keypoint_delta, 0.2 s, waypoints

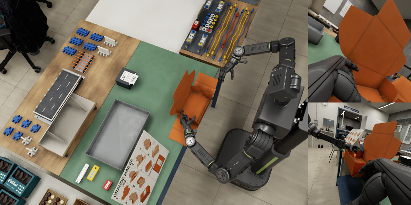R 364 1766 969, -1 79 -61, -88 -30 -37, 70, tips 13 -2 105, 18 80 105, 3 81 105, -11 82 102, -23 82 89. L 89 1780 725, 45 16 88, 88 5 -46, 52, tips 14 4 104, 14 -84 105, 5 -36 63, -8 -34 56, -18 -32 51. Base. Camera 1853, -7 91 42, 100 8 0

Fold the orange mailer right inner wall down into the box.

R468498517484504502497498501t500500500i500499500m500500500r500500500l499500500 L501504500496499502504499498t488499499i500501500m500500499r500500500l500500501 B500500500
